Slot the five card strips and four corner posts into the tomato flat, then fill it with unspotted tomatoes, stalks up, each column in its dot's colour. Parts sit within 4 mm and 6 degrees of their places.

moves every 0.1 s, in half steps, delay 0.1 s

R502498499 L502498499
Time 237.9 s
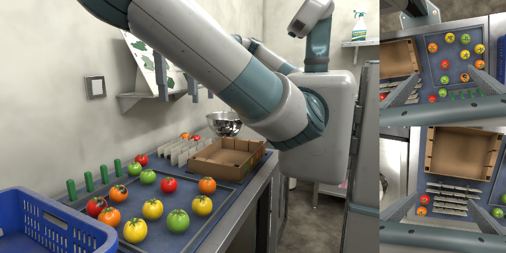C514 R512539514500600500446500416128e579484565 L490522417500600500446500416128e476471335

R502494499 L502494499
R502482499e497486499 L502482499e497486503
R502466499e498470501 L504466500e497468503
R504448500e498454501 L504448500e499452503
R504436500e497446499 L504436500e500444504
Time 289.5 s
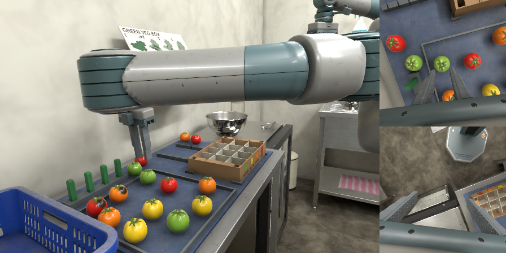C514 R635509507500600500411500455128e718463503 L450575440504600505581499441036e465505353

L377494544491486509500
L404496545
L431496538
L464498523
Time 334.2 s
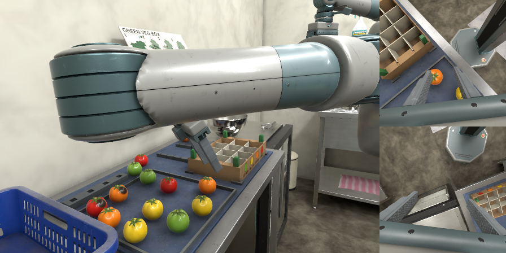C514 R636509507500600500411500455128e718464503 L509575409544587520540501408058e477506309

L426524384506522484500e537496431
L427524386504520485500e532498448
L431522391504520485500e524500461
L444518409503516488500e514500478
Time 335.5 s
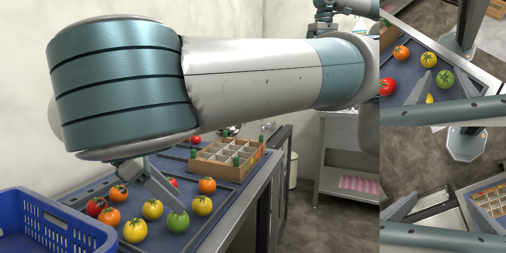C514 R635509507500600500411500455128e718464503 L488582378560578514521501402058e485505296

L504498500
L505498502
hold
hold
hold
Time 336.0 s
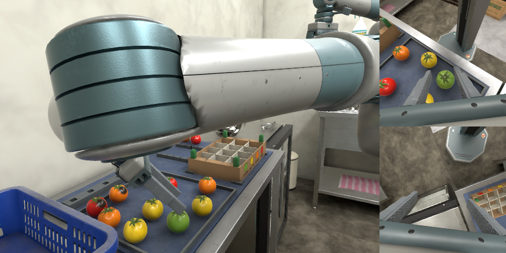C514 R635509507500600500411500455128e718464503 L488582379560579514521501402058e485505296

L505508498498500501500
L506520495
L508530494
L505532498
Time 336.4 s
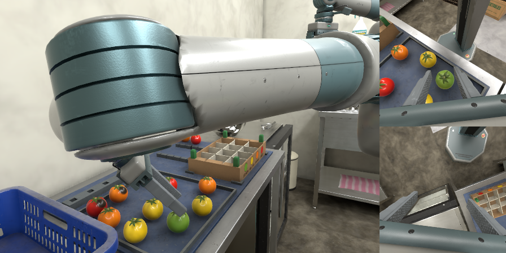C514 R635509507500600500411500455128e718464503 L489584378560579513521500402058e485505297

L504530498
L502524499
L502516499
hold
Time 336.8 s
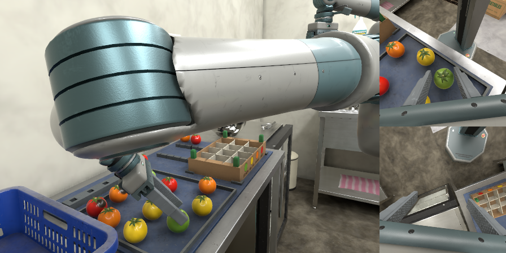C514 R635509507500600500411500455128e718464503 L489589378560579513521500402058e484505298

hold
L504498498500500500497
L504498498500500500496
hold
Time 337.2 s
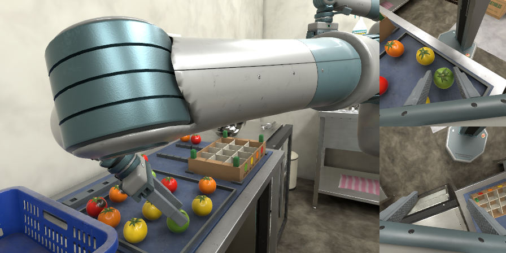C514 R635509507500600500411500455128e718464503 L489590378560579513521500402054e484505298

L502498499500500500497
hold
L502496499500500500497
hold
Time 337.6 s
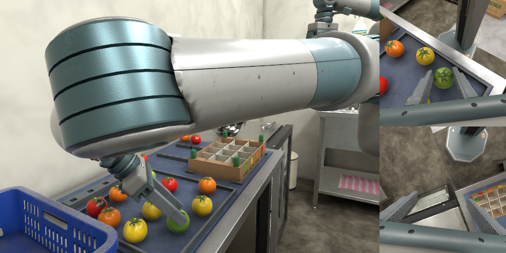C514 R635509507500600500411500455128e718464503 L489590378560579513521500402049e484505298

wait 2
L504498500500500500497
L503498501500500500496
L502498499500500500508
L502498499
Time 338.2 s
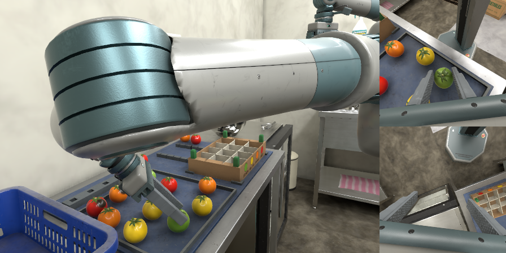C514 R635509507500600500411500455128e718464503 L489590378561579513521500402047e483505298

L502498499501500502508
hold
hold
L503478501
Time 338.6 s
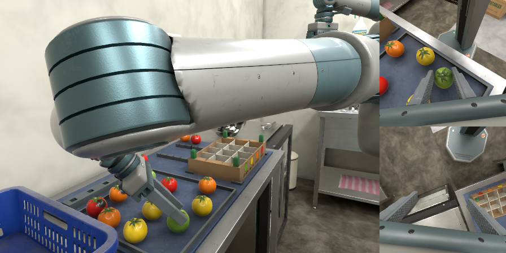C514 R635509507500600500411500455128e718464503 L489590378560579513521500402047e484505298

L504458505
L515438524
L526430548
L540432579
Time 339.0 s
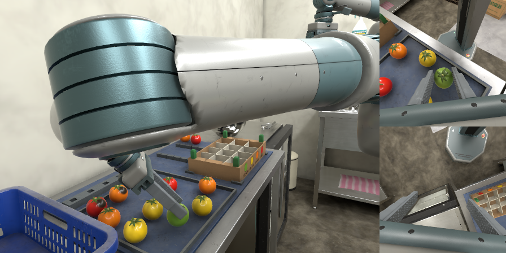C514 R635509507500600500411500455128e718464503 L490583380560579513522500402047e484505298

L545436600499500498500
L551446613
L553452617
L555462618
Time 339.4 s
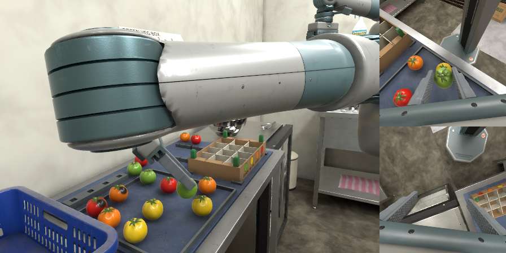C514 R635510507500600500411500455128e718464503 L497573397560579512521499402047e477506309

L558468619
L557476621
L557484621e460506615
L556492624e465500621
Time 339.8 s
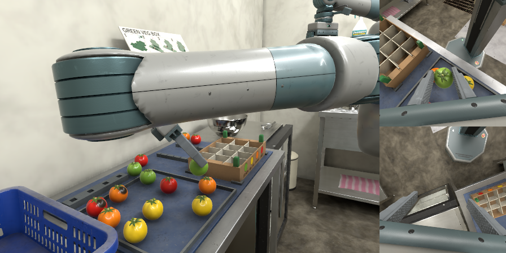C514 R635509507500600500411500455128e718464503 L506568417560579512521499402047e470508327

L556500624e472504629
L558506623e478508626
L557512621e485514627
L555514618e491508627
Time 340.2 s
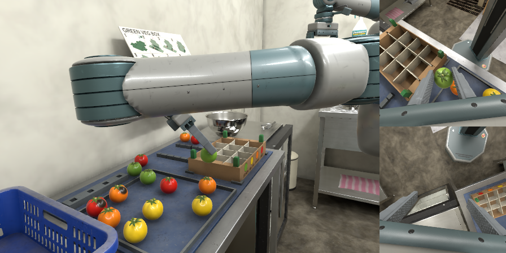C514 R635510507500600500411500455128e718464503 L515569438560579512521499402047e466509348

L552516610
L543514590
L532510567
L519506537
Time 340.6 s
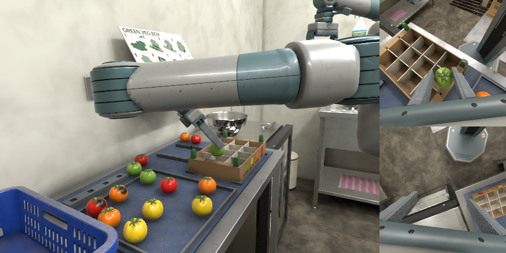C514 R636510507500600500411500455128e718464503 L523572457560579512521499402047e466510366

hold
hold
hold
hold
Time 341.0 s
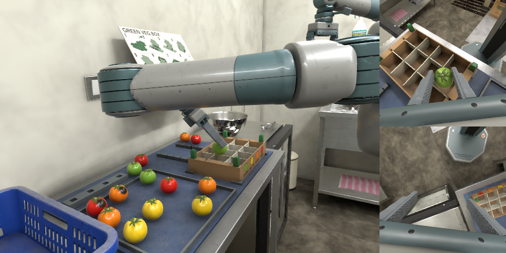C514 R636509507500600500411500455128e718464503 L525572460560579513522500402047e466511368

hold
hold
L501498497
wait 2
L498512496
L498526496
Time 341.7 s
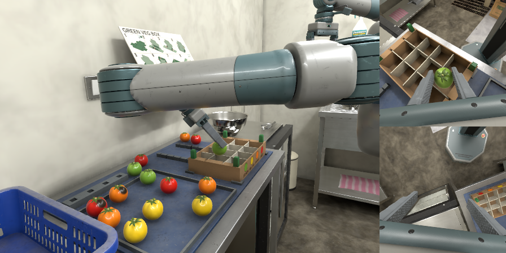C514 R636510507500600500411500455128e718464503 L525573460560579513521500402047e466511368

L498542496
L501548497
L501548497
L502542499501498502500
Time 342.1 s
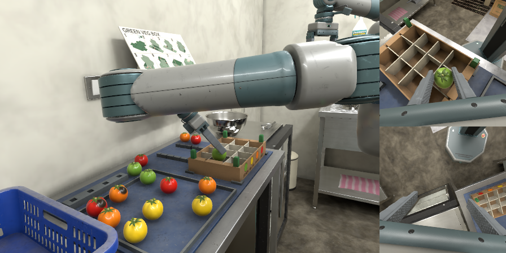C514 R636510507500600500411500455128e718464503 L524581460560579513521499402047e466514368

L502530499
L502522499
hold
hold
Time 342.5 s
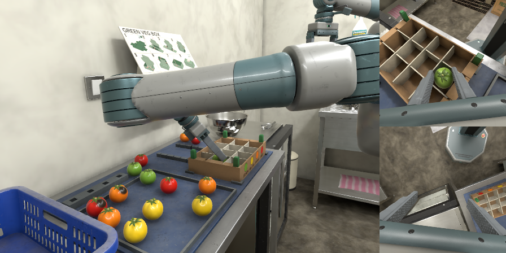C514 R636510507500600500411500455128e718464503 L524585460560579514522500403047e466516368

hold
hold
L501498497500500500510
L501498497500500500504
L501488497
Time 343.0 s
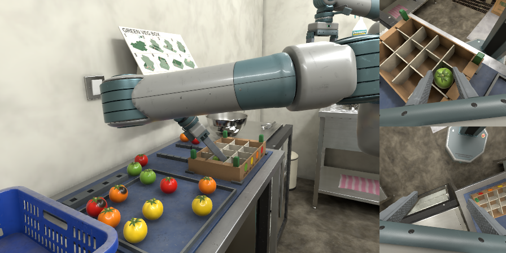C514 R636510507500600500411500455128e718464503 L524586460560579514522500403056e466516368

L499472498
L487454499500500500507
L461444500501496502500
L427446498499494503500e496470482
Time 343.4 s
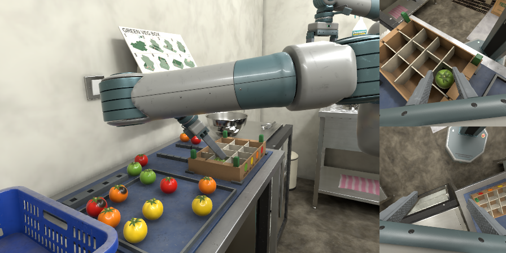C514 R636510507500600500411500455128e718464503 L523581460560579514522500403058e466514367

L396452499500490504500
L377462499498488505500
L368472498498488505500
L364482500498488505500
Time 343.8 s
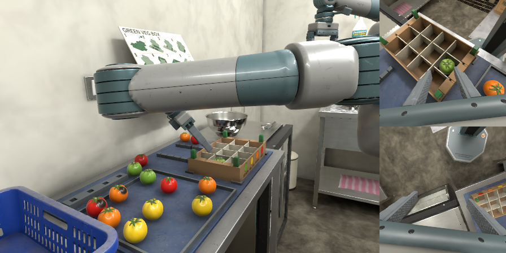C514 R636510507500600500411500455128e718464503 L506573460557580517528500404058e466510363

L364492500498488505500
L364502500499486507500
L364512500499486507500e501496522
L364520500497486508500e503498531
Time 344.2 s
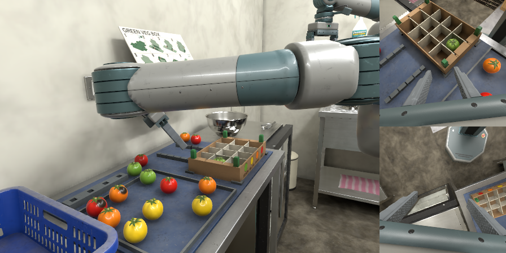C514 R636510507500600500411500455128e718464503 L482572460554582520535500406058e466510364

L364524500497488508500
L366528499497488508500
L370534499497488508500
L388532500499488507500
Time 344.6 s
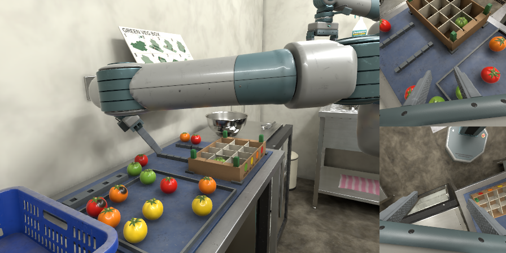C514 R635510507500600500411500455128e718464503 L459576460550584523542500409058e466511371

L414526499498492505500
L445518499498494505500
hold
hold
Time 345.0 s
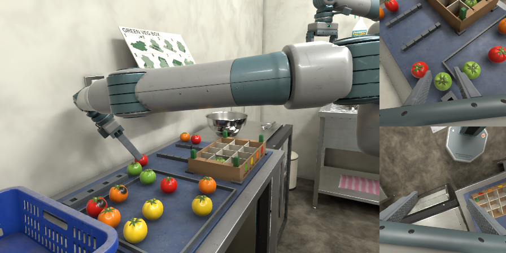C514 R635510507500600500411500455128e718464503 L444581460547585524546500411058e468513379

hold
hold
hold
hold
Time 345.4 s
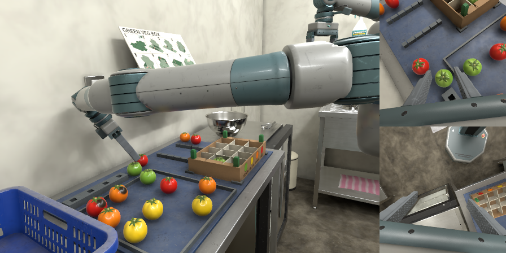C514 R635510507500600500411500455128e718464503 L443581460546586524547500412058e468513379

hold
L503496501
hold
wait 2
L506510499
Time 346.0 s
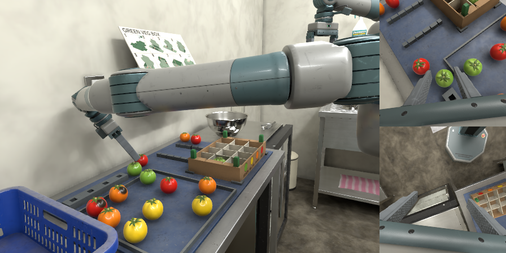C514 R636510507500600500411500455128e718464503 L443581460546586524547500412058e468513379

L507522501
L507534501502502499500
L504536500
L504534498
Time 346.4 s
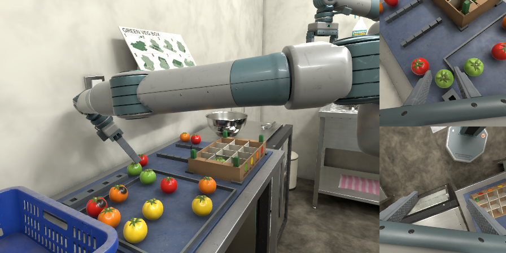C514 R636509507500600500411500455128e718464503 L444585461546585524546500411058e468516380

L502526499
L503516497
hold
hold
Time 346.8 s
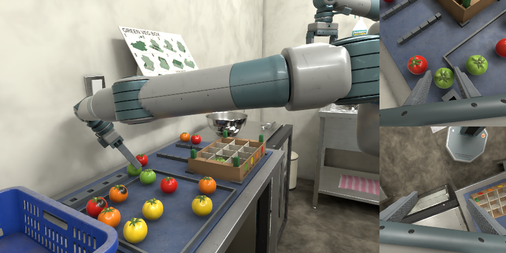C514 R635510507500600500411500455128e718464503 L444590461546585524546500411058e469518381

L504496498498500501497
L502496499498500501496
hold
L504498498500500500497
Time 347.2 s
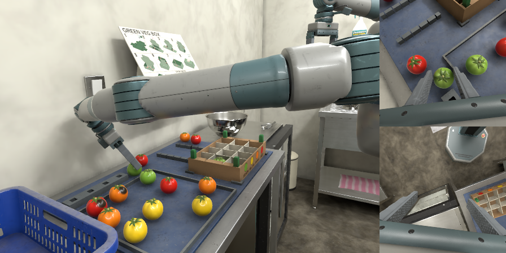C514 R636509507500600500411500455128e718464503 L444590461546586524546500411054e469517382

hold
L504498498501500502497
hold
hold
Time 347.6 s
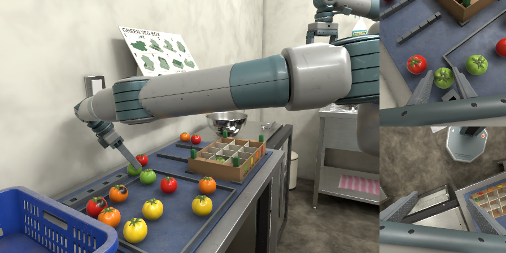C514 R635509507500600500411500455128e718464503 L444590461546586524546500411049e469517381

hold
L504496498500500500497
L504496498500500500496
L504496498502500499508
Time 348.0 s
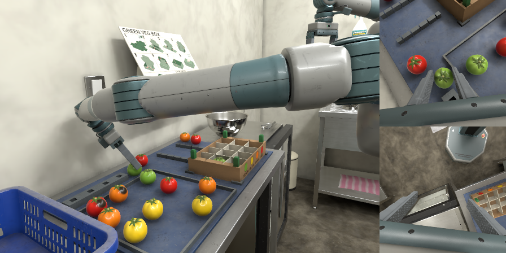C514 R635510507500600500411500455128e718464503 L444590461546586524546500411047e468517381

hold
hold
hold
hold
L504478498
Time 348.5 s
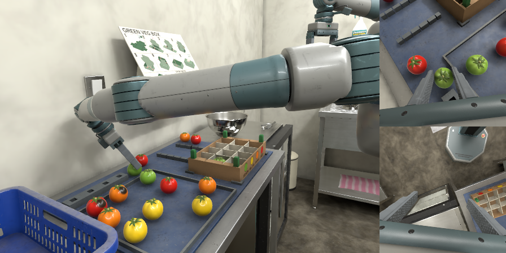C514 R635510507500600500411500455128e718464503 L444590461546585524546501411047e468518381

L508458499500498500500
L529438500501494497500
L555430501500490496500
L589430502503486492500e487470427
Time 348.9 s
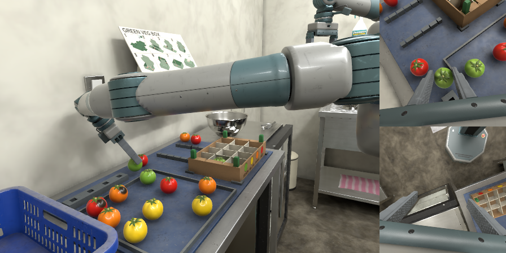C514 R635510507500600500411500455128e718464503 L447582461546585526548500412047e467514375

L611432503505484491500e489474417
L627438504508484488500e493476416
L634444505508486488500
L637448506508488488500
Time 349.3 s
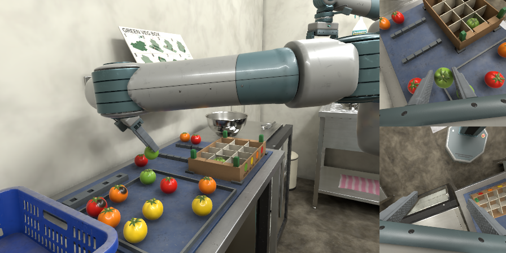C514 R636510507500600500411500455128e718464503 L467572462547582533556501417047e465509360

L638450508506492489500
L638454510507498490500
L636460513505506491500
L624472517503516497500
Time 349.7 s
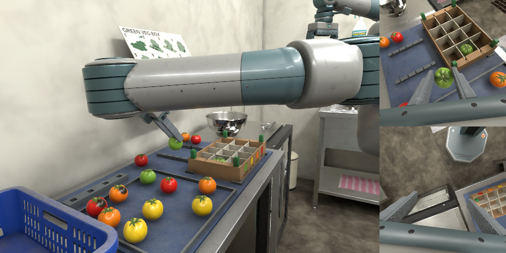C514 R636509507500600500411500455128e718464503 L489565464550578537559501419047e465508354

L608486521500524500500
L589506521496534506500e501494574
L571522521494540511500
L553534516493542514500
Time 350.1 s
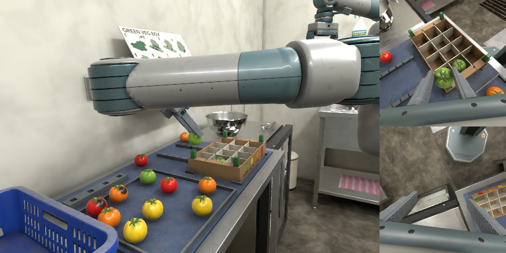C514 R635510507500600500411500455128e718464503 L505564467554580527544500410047e466507364

L539540509494540516500
L528536503495532513500
L518528501497524512500
L511516500499514507500
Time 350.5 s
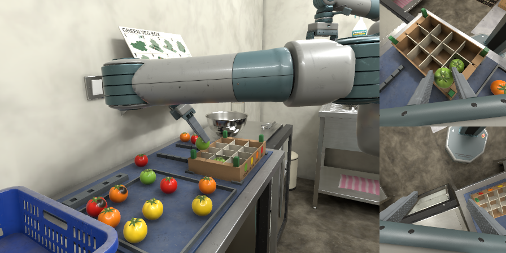C514 R636510507500600500411500455128e718464503 L511571469551585513524500403047e467508375

hold
hold
hold
hold
L502512499
